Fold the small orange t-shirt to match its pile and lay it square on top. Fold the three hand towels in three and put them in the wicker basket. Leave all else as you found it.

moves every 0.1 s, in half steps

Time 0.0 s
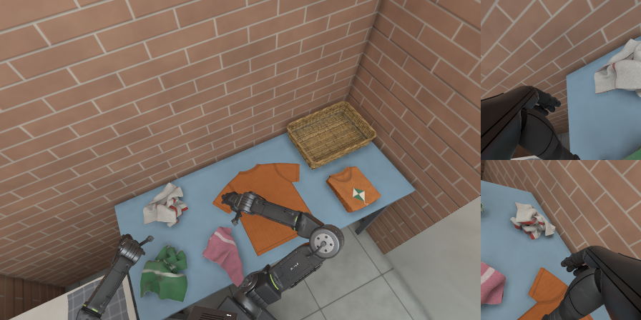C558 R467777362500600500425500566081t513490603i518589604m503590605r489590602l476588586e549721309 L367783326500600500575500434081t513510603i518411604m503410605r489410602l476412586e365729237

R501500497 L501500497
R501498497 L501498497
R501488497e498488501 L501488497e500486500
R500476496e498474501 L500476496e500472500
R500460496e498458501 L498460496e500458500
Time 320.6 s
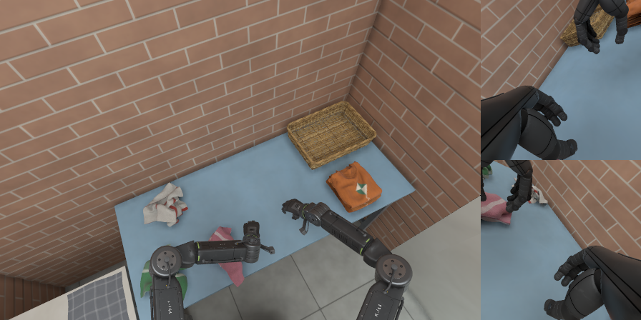C558 R529790357494600505427493567028t513519604i518559605m503560605r490560602l477562592e593726284 L492790337500600507496507400028t513481604i517440605m503440605r490440602l477438592e422720293

hold
R487504482503506501500i500501500m500501500r500501500l500501500 L481502493502504499500t500501500i500499500m500499500r500499500l500499500
R471506463504512503500 L461502487504508500500
R451510437507520506500 L432502481506516499500
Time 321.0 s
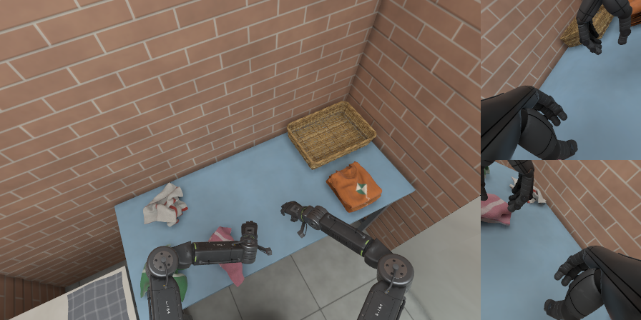C558 R527791354494600506430491570029t513519604i518560605m503561605r490561602l477563592e594725284 L488790337501600509493509401030t512482604i518440605m503439605r490440602l477438592e419720292

R433514419508526507500 L413504475506520499500e405490463
R425520405511530508500 L400506472508522498500e398488453
R421520402511532510500 L400508470508522498500
R425524405514532511500 L401510469508522498500
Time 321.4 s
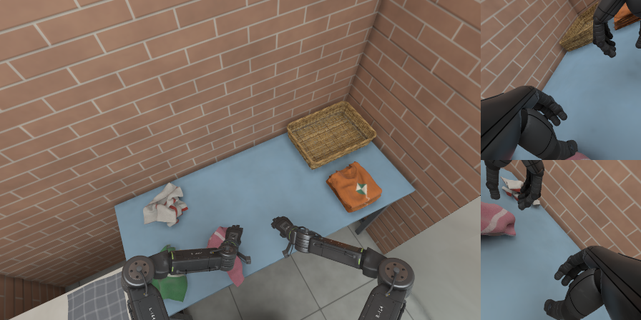C558 R515794339491599513443484581029t513519604i518560605m503561605r490561602l477563592e596729282 L472791333503599513480514403030t512482604i517440605m503439605r490439602l477437592e402719285

R426524409516534510500 L406510469506520499500
R428526408516534510500 L408512468506518499500
R427528406517534508500 L410516467506516499500
R429532405517534508500e433590514 L411520466505516497500
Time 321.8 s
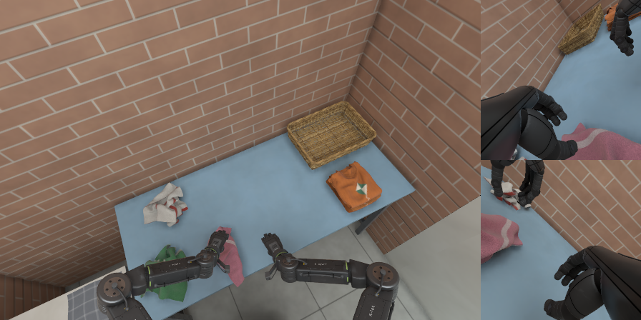C558 R502798324490597524461474588029t513519604i518560605m503561605r490561602l477563592e591745281 L456792328505598517470518406030t512482604i517440605m503439605r490439602l477437592e386720273

R427534406517530508500e423602505 L418522468505516497500
R435528422515522508500e431650453 L435522475505512497500
R451520443511516506500e443688388 L456518481504508498500
R478520462507514501500e444694338 L469516486e478512466
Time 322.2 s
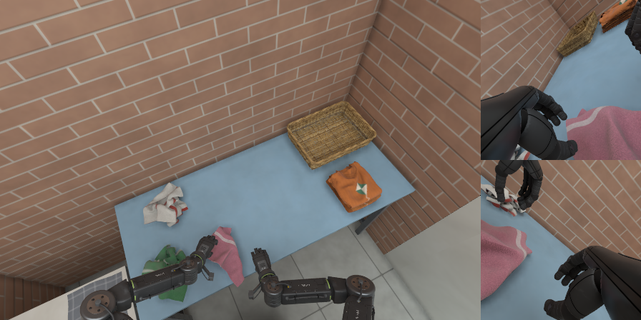C558 R491801312489594533474465590029t513519604i518560605m503561605r490561602l477563592e580768275 L446796324508598519464521409030t512482604i517440605m503439605r490439602l477437592e377723261

R495522471506514499500e446648348 L477512489502504499500
R496526473505514497500e450598384 L477512489503504501500
R487524473508514498500e450564413 L475514490503504501500
R471530456511518499500e433562405 L462522485502506499500
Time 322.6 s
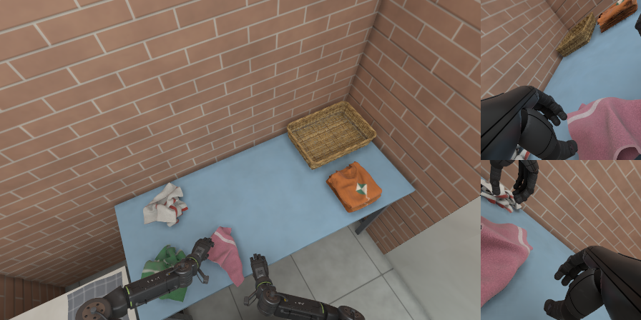C558 R489804307492593537481463591029t513519604i518560605m503561605r490561602l477563592e571789254 L441798322508598520462522410030t512482604i517440605m503439605r490439602l477437592e374725256

R454540435516524501500e411564381 L446534479504508498500
R447546419516528501500e399558364 L436540472505510497500
R443546416518528500500e400540362 L435542471505510497500
R453540427515524499500e413522380 L446538475504508498500
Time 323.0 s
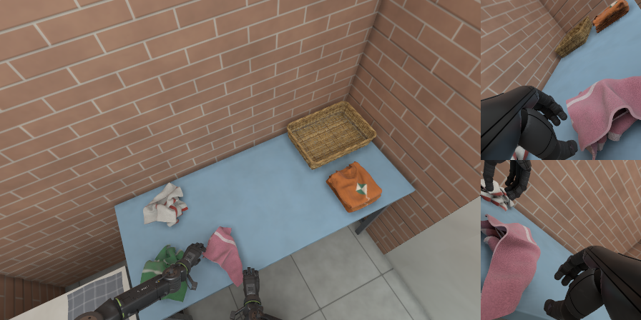C558 R480811295498589546496454589029t513519604i518560605m503561605r490561602l477563592e556798232 L431804318511597522457525413030t512482604i517440605m503439605r490439602l477437592e370728247

R462534443513518500500e430508403 L460532481
R479524464509512500500e455502437 L477522489
Re476500467 L490512493500502500500
hold
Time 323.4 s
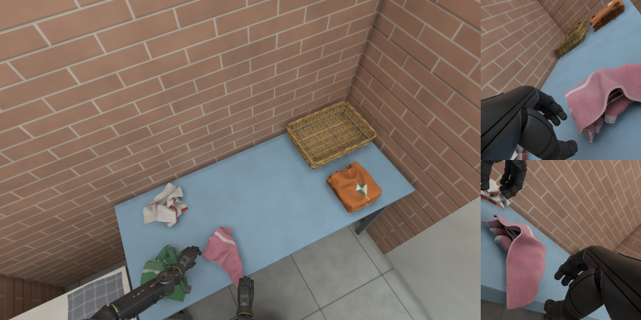C558 R477815290501587550502450587029t513519604i518560605m503561605r490561602l477563592e547799219 L426807316512597523455526414030t512482604i517440605m503439605r490439602l477437592e368729243

R501502497
L502502499
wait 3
R504502500 L504502498
R504504500 L506502499
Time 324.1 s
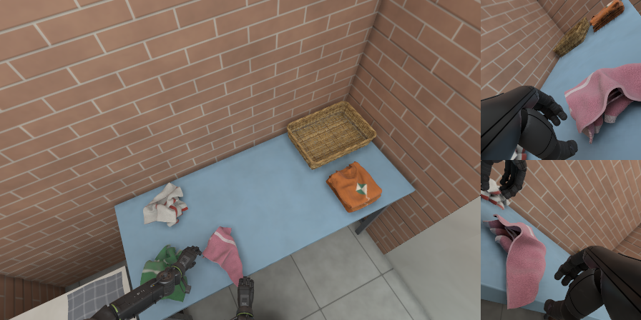C558 R477815290501587550502450587029t513519604i518560605m503561605r490561602l477563592e547799219 L426807317512597523455526414030t512482604i517440605m503439605r490439602l477437592e368729242

hold
hold
hold
Rt500499501i500499500r500499500l500499500 L502502499502500499500i500501500l500501500
R498506496502500499500t500502500i499498500r500498500l500498500 L503506501507502497500t500497500i500502500m500501500r500501500l500502500
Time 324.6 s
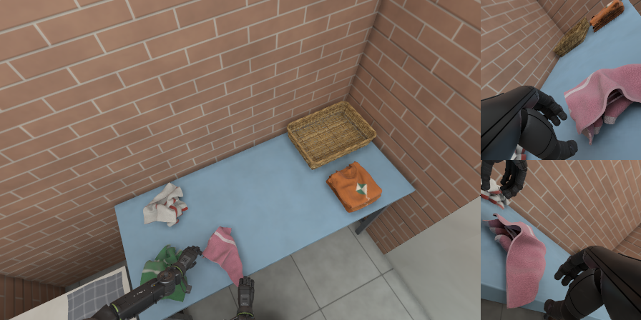C558 R477815290501587550502450587030t513518604i518560605m503561605r490561602l477563592e547799219 L427807317512597523455526414030t512482604i517440605m503439605r490439602l477437592e368730243

R493514494504500500500t500510498i499494498m500497499e489498485 L504510500514506493500t501490498i500506499m500503499
R488522493507500501500t500503500i500498500m500499500e481498474 L505516502522512490500t500497500i500502500m500501500
R482528491509500500500t500510498i500495499m500497500e476496467 L508520503524516486500t500501500i500499500m500501500
R485528492509500500500t500496501i500503501m500500501e476496472 L509522505524516486500i500498500
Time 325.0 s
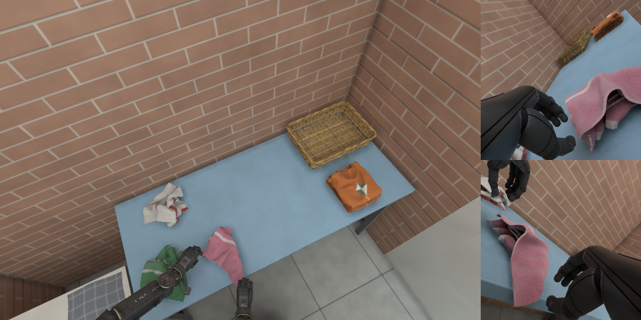C558 R475818289501585553502447585021t513524604i518556605m503559605r490559602l477561592e544799216 L428809318519593532452537420023t513477604i517443605m503441605r490440602l477439592e368737239

R489526494e479496479 L508520503519512489500
R492522497506500499500e484498485 L515518504515510491500
R492520497i500501500 L521514508514510491500
R493520499506500499500 L505520506512506492500
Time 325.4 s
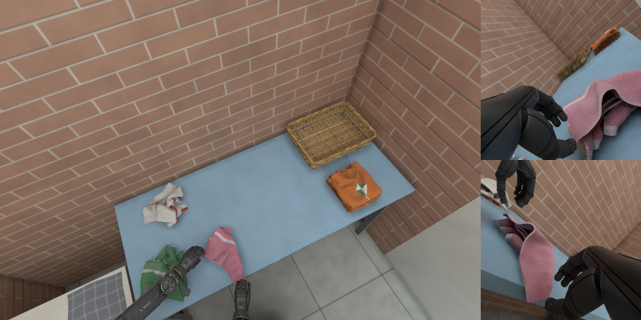C558 R473822289502583556502444583026t513521604i517559605m503559605r490559602l477561592e542799213 L431812319528588539449548428026t513480604i518442605m503441605r490440602l477439592e371751231

R493526499507500501500 L490528507515506491500e574644412
R490532502509500500500 L486534507519506489500e595646420
R490538507507500501500 L493536508520508486500
R491536513507500501500 L501534511518506487500
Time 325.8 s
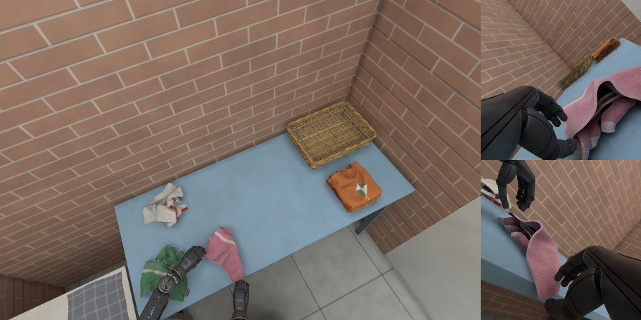C558 R471826289502580560502440580026t513520604i517559605m503559605r490559602l477561592e540799215 L430817321536582545449557436026t513480604i518442605m503441605r490440602l477439592e385775219

R492530515 L507528514515506491500
R493522512 L508524512510504493500
R496514506502500499500
hold
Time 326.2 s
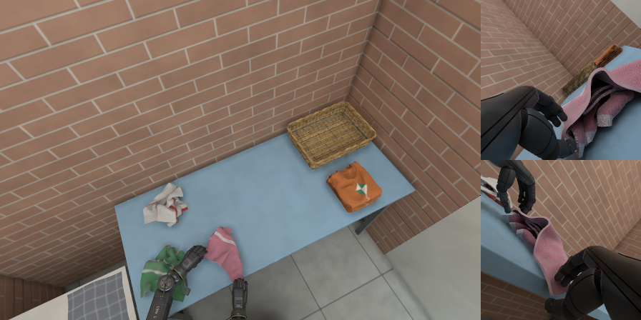C558 R469831292502579561502439579026t513520604i517559605m503559605r490559602l477561592e538799217 L431821323541577549450564441026t513480604i518442605m503441605r490440602l477439592e394783219

L504500498502500499500
R502502499
hold
Rm500499500l500499500 Li500499500
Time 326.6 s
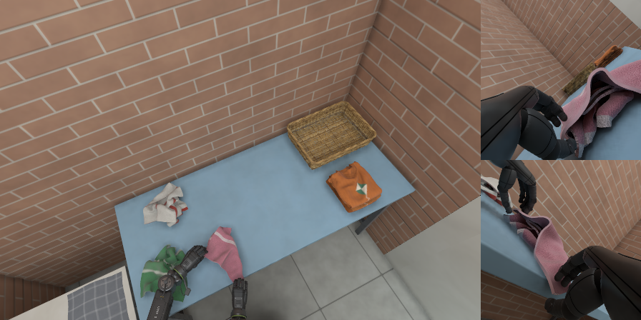C558 R469831292502579562502438579026t513520604i517559605m503559605r490559602l477561592e538799218 L432821323542576549451565442026t513480604i518442605m503441605r490440602l477439592e394784219

Rt500504500i500496500m500494500r500495500l500495500 L503500501t500496500i500504500m500505500r500504500l500505500
R501498502 L504498503
R502498504t500504500i500496500m500494500r500495500l500495500 L504496505r500504500l500505500
R501496506t500504500i500495500m500494500r500495500l500495500 L504496505t500497500i500504500m500505500r500504500l500505500
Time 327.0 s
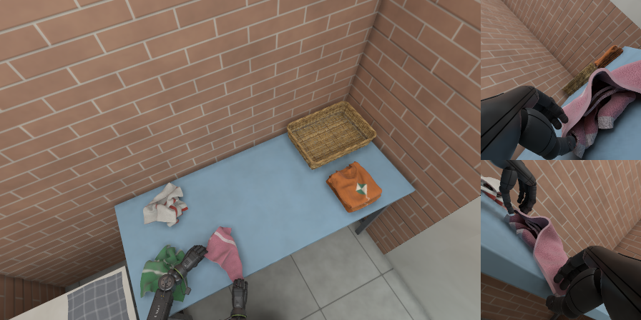C558 R469830293502579562502438579017t513524604i517555605m503553606r490554602l477556592e538799218 L432820324542576549451565442018t513476604i517445605m503446605r490445602l477444592e394783219

R501496506i500495500m500494500r500495500l500495500 L507496506t500497500i500504500m500505500r500504500l500505500
R501496506t500504500i500495500m500494499r500495500l500495500 L507496506m500505500r500504500l500505500
R501496506t500504500i500495500m500494499r500495500l500495500 L506494504t500497500i500504500m500505500r500504500l500505500
R501498506i500495500m500494500r500495500l500495500 L506494504t500497500i500504500m500505500r500504500l500505500
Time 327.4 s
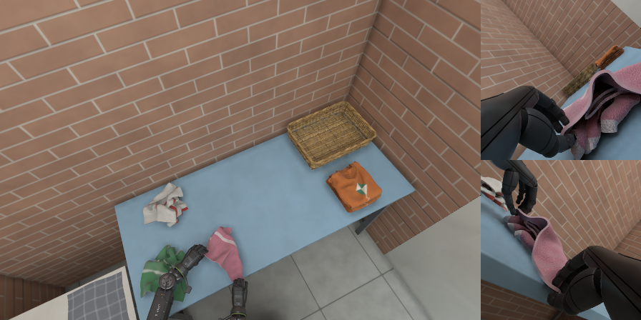C558 R469829294502579562502438579006t513529604i517549605m503546605r490548602l476549592e538799218 L433819325542576549451565442010t513473604i517450605m503452605r490449602l477451592e394783221

R502498504t499504500i500495500r500495500l500495500 Lt500496500i500504500m500505500r500504500l500505500
Rt499504500i500495500m500495500r500495500l500495500 Lt500496500i500504500m500505500r500504500l500505500
Rt500505500i500494500m500494500r500495500l501495500 L503500501t500496500i500504500m500505500r500504500l500505500
R502502499t500506500i500494499r500495500l501494500 Lt500496500i500505500m500505500r500504500l500505500
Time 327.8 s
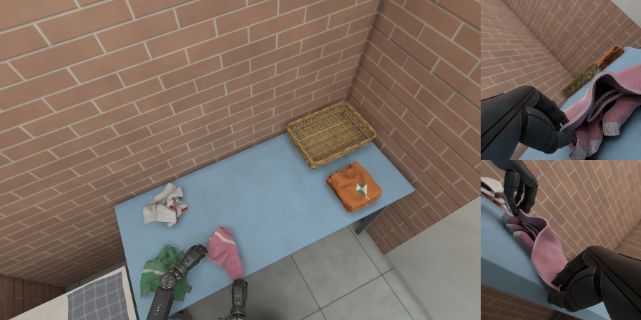C558 R469829294502579562502438579002t512529606i518545606m503542607r490542603l477543592e538799219 L433819325542576549451565442002t513470605i518454605m503457606r490454602l476457592e394783221

Rt500508499i500493498r500496500 Lt500495500i500505500m500505500r500504500l501504500
Rt501511497m501495497 Lt500494500i500506499r500504500
Rt502522492i499488496m502492496 Lt500492499i500506498r500505500
Rt503531486i498484493m502489494 Lt501490497m501505498r500505500
